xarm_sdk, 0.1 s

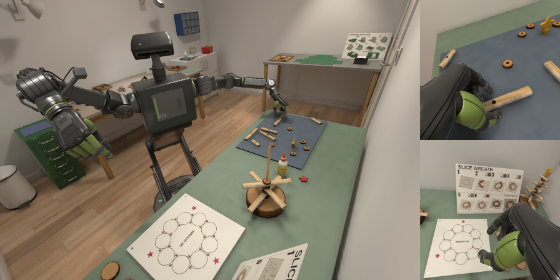R 519 -297 379, 2 43 -90, 100 0 1, 18, tips 15 23 124, 15 70 125, 6 43 75, -10 40 66, -21 39 60. L 198 672 44, 20 -38 -90, -91 -41 -3, 19, tips 14 -23 124, 15 -70 125, 6 -43 75, -10 -40 66, -21 -39 59. Base. Camera 1044 -236 671, -76 35 -55, 47 88 -9
right.set_servo_cartesian([518.5, -297.3, 379.3, 179.1, -25.3, 90.1])
right.set_gripper_position(161)
right.move_thumb(14.9, 23.5, 124.1)
right.move_index(15.3, 69.9, 125.3)
right.move_middle(6.2, 43.5, 74.7)
right.move_ring(-9.7, 40.1, 66.0)
right.move_little(-21.2, 39.3, 59.6)
left.set_servo_cartesian([198.1, 672.4, 44.2, -178.0, -25.2, -66.6])
left.set_gripper_position(167)
left.move_thumb(14.5, -22.9, 124.3)
left.move_index(15.3, -70.4, 125.3)
left.move_middle(6.3, -43.2, 74.6)
left.move_ring(-9.6, -40.5, 65.8)
left.move_little(-21.5, -39.0, 59.4)
base.move(0.0, 0.0, 0.0)

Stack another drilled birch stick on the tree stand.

right.set_servo_cartesian([518.6, -297.2, 379.3, 179.2, -25.3, 90.1])
right.set_gripper_position(158)
right.move_thumb(14.8, 23.7, 124.4)
right.move_index(15.1, 70.1, 125.3)
right.move_little(-21.0, 39.3, 59.7)
left.set_servo_cartesian([201.7, 674.1, 31.0, -177.9, -25.2, -66.5])
left.move_thumb(14.7, -22.9, 124.3)
left.move_index(14.8, -70.8, 125.7)
left.move_little(-21.3, -39.0, 59.5)
base.move(-0.1, 0.2, 0.0)
